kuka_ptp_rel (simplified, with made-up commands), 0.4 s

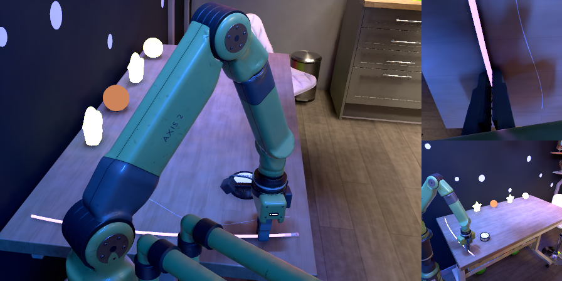R joints 0 34 119 -8 31 25, 355 1 874, 0 0 -100, 55 84 0, 5. Camera -190 -466 1512, 56 67 -50, 78 -62 4

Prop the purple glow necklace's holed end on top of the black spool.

PTP_REL {A1 -7.44, A2 -5.19, A3 -3.04, A4 -5.40, A5 5.83, A6 3.88}
GRIP(0.2)
